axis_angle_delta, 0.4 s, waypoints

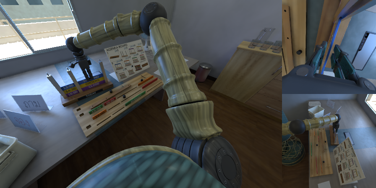R 853 -91 135, 2 0 -100, 100 2 2, 24. Camera 117 -49 545, 58 -43 -69, -59 -81 0

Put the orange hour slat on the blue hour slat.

position: -3.3 -0.1 3.3
